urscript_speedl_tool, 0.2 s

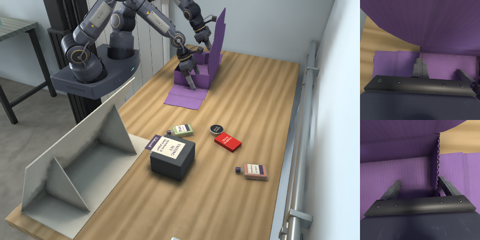R 80 670 1150, 41 90 -15, -32 -1 -95, 100. L 169 597 1346, 48 86 -16, -32 0 -95, 0. Base. Camera 1459, 0 62 78, 100 0 0

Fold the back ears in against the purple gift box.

speedl(in_tool([0.001, 0.067, 0.000, -0.01, 0.03, -0.01]), a=5) # right
rq_move(116) # right
speedl(in_tool([0.000, -0.002, 0.002, 0.00, 0.00, 0.00]), a=5) # left
rq_move(255) # left
set_base([0.000, 0.000, 0.00])
